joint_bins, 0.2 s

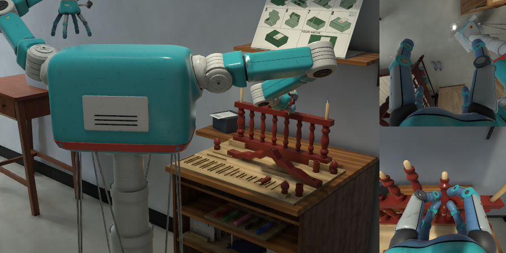R joints 24 99 -57 134 -5 -76 -106, 417 -540 253, 78 -55 -31, -59 -45 -67, 17, tips 0 -11 122, 19 0 122, 0 20 121, -13 0 122. L joints 104 70 -65 87 -67 115 -44, 439 312 505, 0 0 -100, 0 -100 0, 126, tips 0 73 123, 73 0 123, 0 -73 123, -73 0 123. Torso joints 499. Base. Camera -1501 -368 746, 95 11 -30, 11 -99 -1

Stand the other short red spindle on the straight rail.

132 118 119 119 96 115 134 6 128 128 128 128 128 128 128 128 128 128 128 128 129 127 128 127 128 129 128 255 128 128 128 128 128 128 128 128 128 128 128 128 126 128 128 128
